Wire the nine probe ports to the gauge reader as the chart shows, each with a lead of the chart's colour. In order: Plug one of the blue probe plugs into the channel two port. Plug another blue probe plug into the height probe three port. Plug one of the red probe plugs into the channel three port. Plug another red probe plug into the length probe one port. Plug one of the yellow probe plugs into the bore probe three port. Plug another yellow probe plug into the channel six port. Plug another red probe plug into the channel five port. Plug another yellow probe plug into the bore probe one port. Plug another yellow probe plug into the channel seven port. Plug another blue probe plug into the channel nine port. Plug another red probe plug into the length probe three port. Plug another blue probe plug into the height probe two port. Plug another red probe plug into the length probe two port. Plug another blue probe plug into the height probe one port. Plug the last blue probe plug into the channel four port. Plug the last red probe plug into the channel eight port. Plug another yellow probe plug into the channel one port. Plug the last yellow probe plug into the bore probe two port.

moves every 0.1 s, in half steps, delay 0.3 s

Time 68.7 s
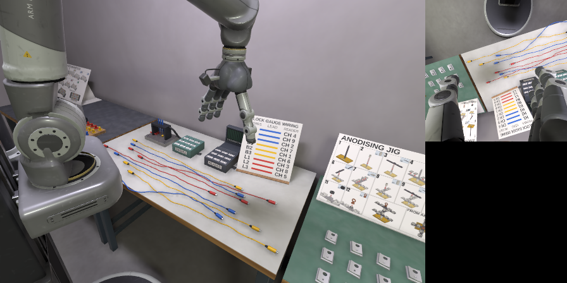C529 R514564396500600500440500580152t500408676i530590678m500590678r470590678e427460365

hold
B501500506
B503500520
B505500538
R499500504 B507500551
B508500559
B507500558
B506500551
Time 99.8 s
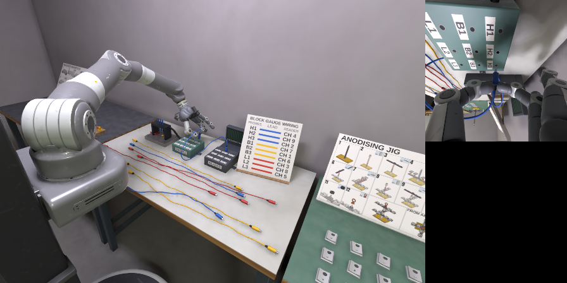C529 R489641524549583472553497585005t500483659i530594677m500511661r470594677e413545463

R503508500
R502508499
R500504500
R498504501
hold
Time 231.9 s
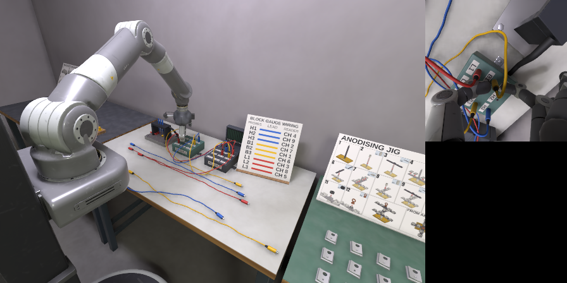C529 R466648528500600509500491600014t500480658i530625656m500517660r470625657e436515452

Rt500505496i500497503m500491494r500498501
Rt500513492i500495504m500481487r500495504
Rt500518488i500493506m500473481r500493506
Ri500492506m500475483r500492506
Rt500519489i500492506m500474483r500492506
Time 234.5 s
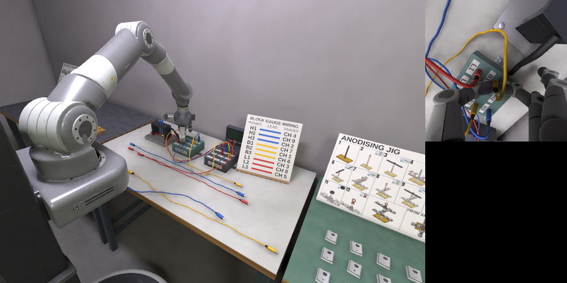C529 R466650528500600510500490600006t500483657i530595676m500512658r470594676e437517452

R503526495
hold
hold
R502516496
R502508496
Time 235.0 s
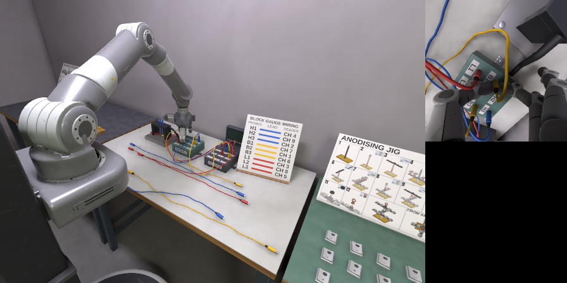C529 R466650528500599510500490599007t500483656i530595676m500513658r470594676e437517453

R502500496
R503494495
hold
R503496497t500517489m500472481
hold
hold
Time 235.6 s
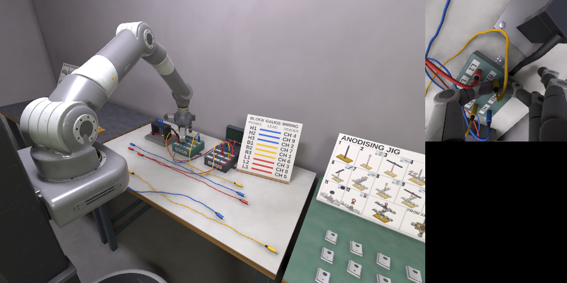C529 R467649528500600509500491600006t500484657i530595676m500513659r470594676e437516452

R503498497t500509495m500485492
R503500497t500501500m500499500
Rt500498500m500501500
Rt500497500m500502500
Rt500496499m500503499
R500498497t500494500i500509496m500506500r500509496
R499476498i500519490m500507500r500519490
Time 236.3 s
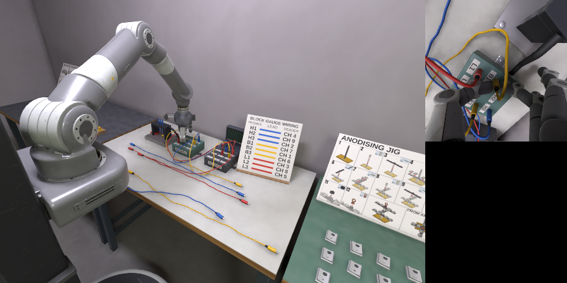C529 R467649528500600509500491600010t500482658i530595676m500515660r470594676e437516452

R502448499500496500500t500497500i500522486m500504500r500518490
R506428492500482503500t500499500i500518487m500501500r500516490
R516422479499466508500i500512491r500513491
R537434460496446514500i500507494r500510492
R550454441493432516500i500504497r500506495
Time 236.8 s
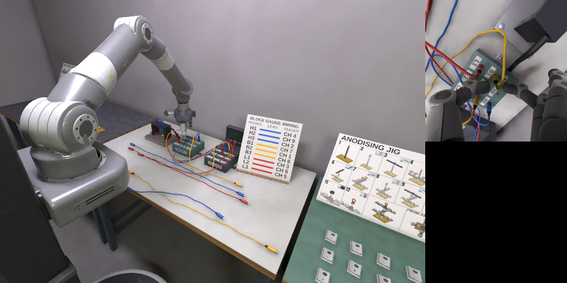C529 R467642527500600509497491599022t500477658i530614666m500522660r470612667e437512450

R558470432490426516500r500503497
R562478428487424516500e561510476
R564484424486424515500
R566490423484426511500r500504496
R566496420481426508500r500503497
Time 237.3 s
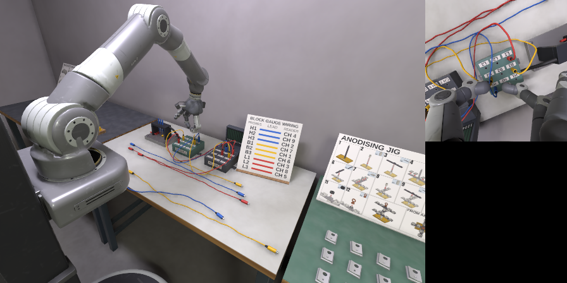C529 R480627511483599497438491578022t500476658i530625657m500521660r470622659e455505438

R565500419481424506500
R565502418481424506500r500503497
R565506418480426501500r500503497
R565510418480426498500
R563512420480424496500r500503497
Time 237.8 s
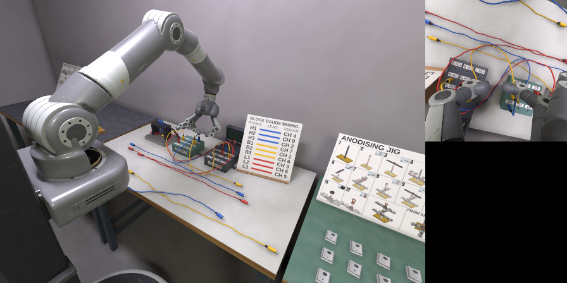C529 R496625491486595474403493525022t500476658i530624657m500521660r470620661e463508436

R563516417481424493500r500503497
R562522418481424490500r500503497
R560530422484426487500r500503497
R555536429487430488500r500503497
R544544441490438488500
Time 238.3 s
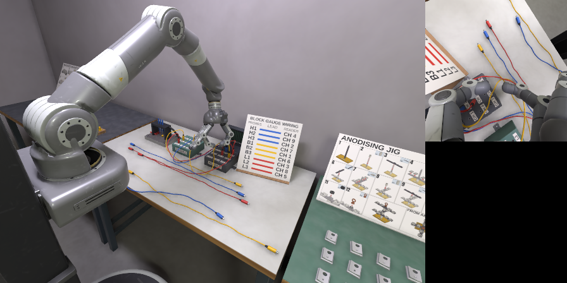C529 R514628468515589457410494457022t500476658i530624657m500521660r470618663e464505433

R530552458494450490500r500505496
R516550476498472494500r500506495
R508542488499490498500r500505496
R505526496499498498500r500505496
Rr500505496
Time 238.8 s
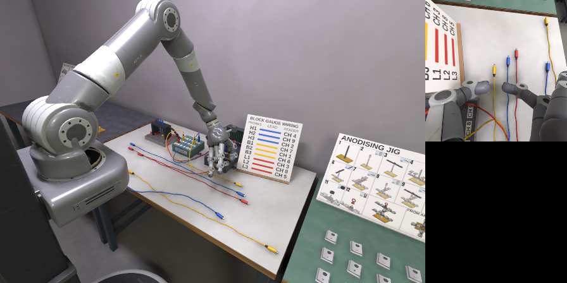C529 R527641452546582466447495415022t500476658i530624657m500521660r470618663e461501432

Rr500505496
hold
hold
Rr500502498
hold
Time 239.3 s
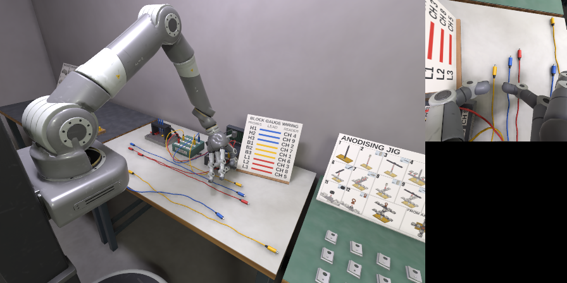C529 R527644452547582466448495415022t500476658i530624657m500521660r470624658e462504434

hold
R512518492497500500500
R521538485493502498500
R528552481489502496500
R528556484489502496500
R520552486492502497500
R512546490493500498500
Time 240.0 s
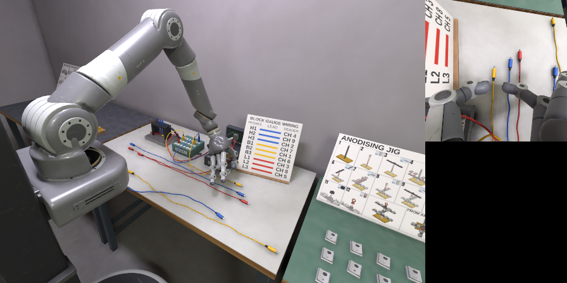C529 R530649449547580463447492416022t500476658i530624657m500521660r470623659e464511437

R505534496496498498500
R502524499
R500512500
hold
hold
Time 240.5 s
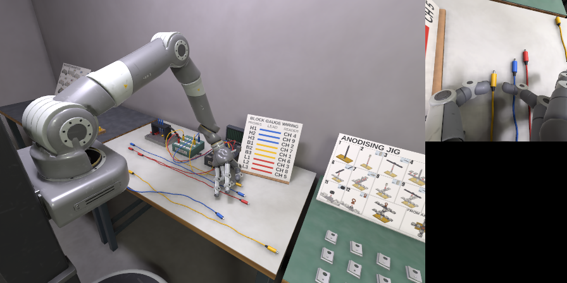C529 R534662446548576457446487417022t500476658i530624657m500521660r470623659e467523442

Rt500504500m500495500r500502498
hold
Rt500504500m500495500
Rt500503500m500495500
Rt500503501m500495501
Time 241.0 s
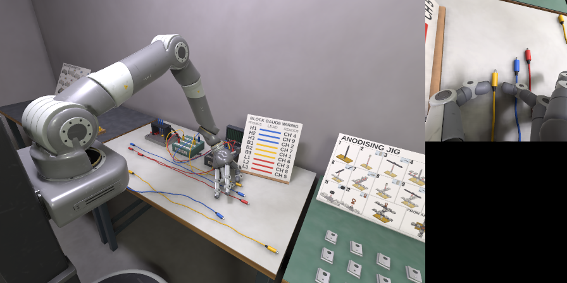C529 R534662446549576457446488417016t500479657i530624657m500518660r470622659e467523442

R500500500t500503500m500495500
Rt500504500m500495500
Rt500504500m500495500
Rt500501499m500496498r500502498
Rt500506496i500497503m500488492r500499501
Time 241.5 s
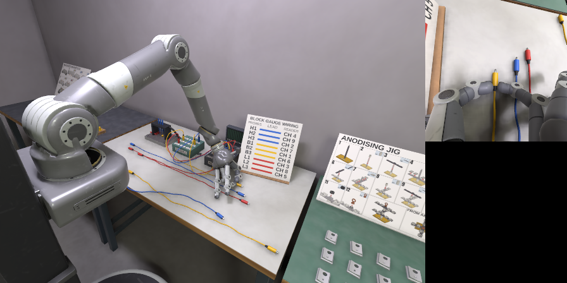C529 R534662446549576457446488417006t500482658i530624657m500512660r470622659e467523442

Rt500511493i500493506m500482487r500495504
Ri500491507r500492506
Rt500512493i500490508m500480487r500491507
Rt500512492i500493505
R500492503502502499500t500514492i500497502m500479487r500492506
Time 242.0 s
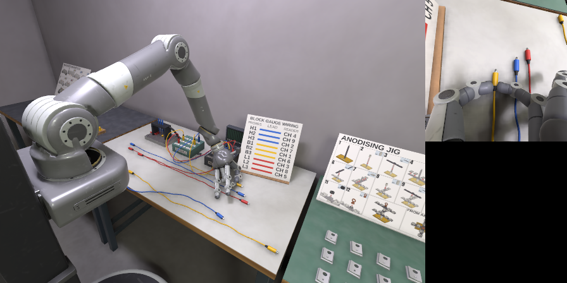C529 R534662446548576457446487417005t500483658i530619662m500511660r470620662e467523442

R494474505502504499500i500498501
R488454513503514500500i500497502r500492505
R481438521504532505500t500512492i500496503m500481487r500494504
R479434528505546506500t500511494i500495503m500483490r500493504
R478440532507554508500t500512493i500499501m500481488r500494504
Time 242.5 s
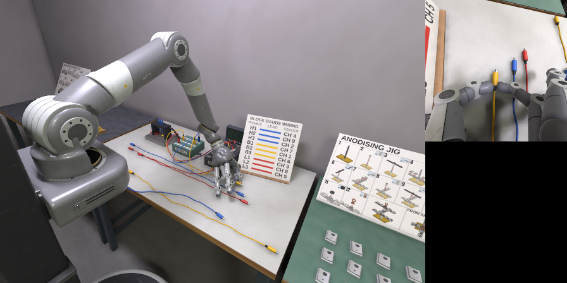C529 R533657448546577455442488420005t500483659i530608670m500511661r470610669e466520441

R477448535509558508500t500513492i500501499m500479487r500496502
R479456537512560508500t500514491i500500499m500479486r500497501
R480462535514560507500i500500499r500499500
R482466534514560507500i500497502r500497501
R480470533515560505500i500493503r500496502
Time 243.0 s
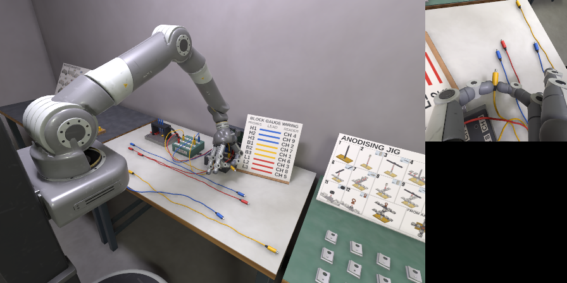C529 R526641456516583446411488456005t500483659i530605672m500511661r470601674e470517436

R480472533518560503500
R482474531518558500500i500497502r500496502
R483476530520556499500i500496502
R482478528521556497500
R482478528523558493500i500499500r500498500
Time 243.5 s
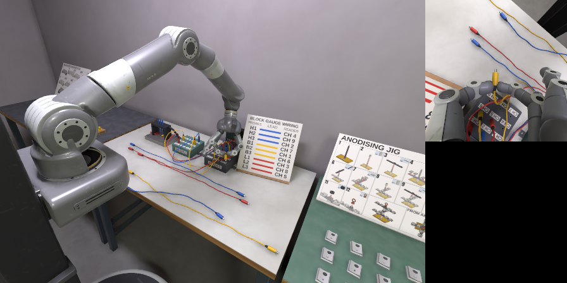C529 R520633466486590460401489509005t500483659i530598675m500511661r470597676e476516431

R481482527523556490500i500499500r500499500
R481484527522554489500
R482484526521554485500
R482486526523552480500
R481488524523550478500e449438483
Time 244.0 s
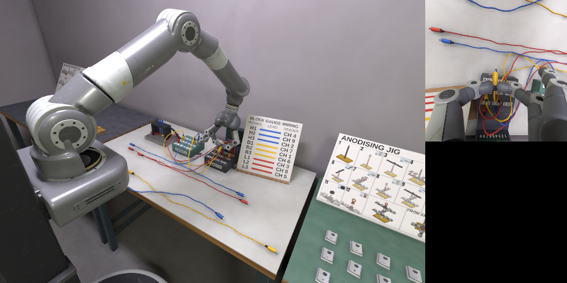C529 R515629474479597486415489552005t500483659i530595676m500511661r470594676e476507424

R481490521522550473500
R483492520519548470500
R484494519517542470500
R486496517514538470500
R489498515509532471500
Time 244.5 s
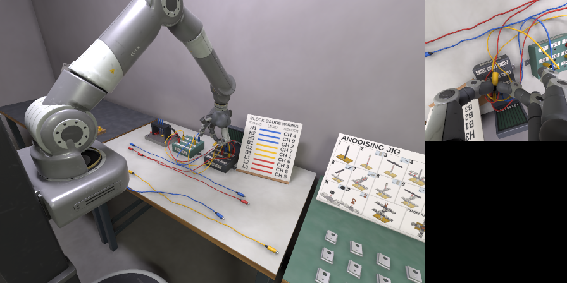C529 R511626482503599514451490587005t500483659i530594676m500511661r470595676e461488419

R489498512506526474500e422498538
R491498511505522475500e422506541
R494502508503522476500e411516550
R492504509503520476500e402528555
R492504509502518475500e395538556
